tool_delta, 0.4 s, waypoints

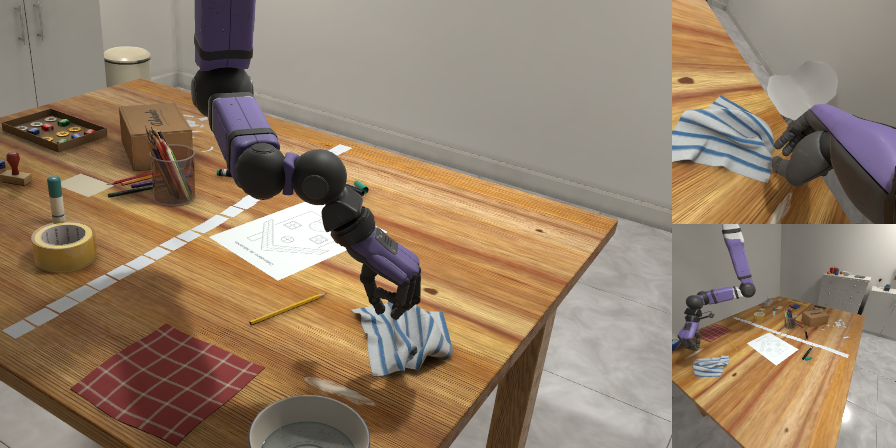R 114 625 938, -1 100 1, 99 1 -14, 8, tips 15 36 122, 23 60 122, 6 59 123, -9 31 78, -18 33 70. Base. Camera 727, 3 46 89, 100 -6 0

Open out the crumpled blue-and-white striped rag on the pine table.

R501497588499500507499t500500500i501500500m500500500r500500500l500500500 B500500500
